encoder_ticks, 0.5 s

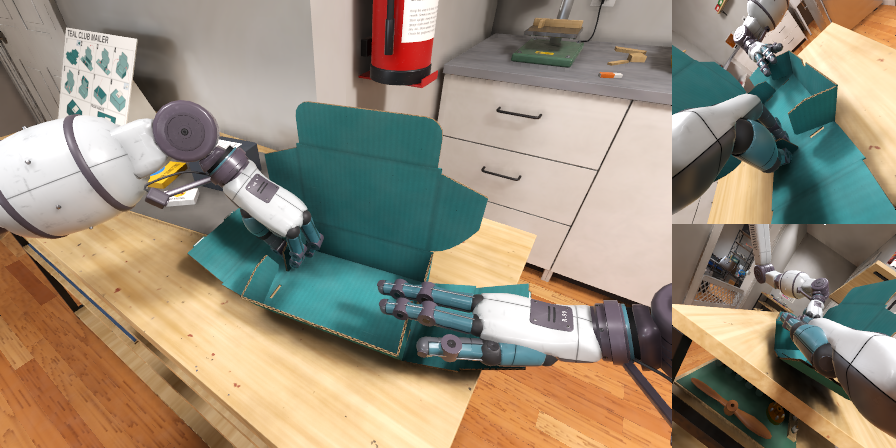R joints 39 41 -26 85 109 -78 -88, 596 -217 0, -3 47 -88, -6 88 47, 37, tips 72 128 92, 38 180 116, 6 190 126. L joints 48 34 -39 102 66 -67 -53, 648 76 27, 22 -3 -97, -5 100 -4, 0, tips 21 -49 153, 30 -66 154, 5 -67 154. Torso joints 501. Base. Camera 298 -211 441, 68 39 -62, 47 -88 -3
2491,2512,1756,3010,3291,1156,1051,37,72,128,92,38,180,116,6,190,126,2590,2438,1602,3214,2798,1291,1441,0,21,-49,153,30,-66,154,5,-67,154,501,0,0,2048

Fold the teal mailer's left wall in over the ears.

2549,2475,1725,2930,3268,1124,1051,33,72,128,92,37,174,123,6,190,126,2590,2436,1600,3203,2798,1294,1434,0,24,-74,143,29,-49,147,6,-59,150,500,0,0,2048
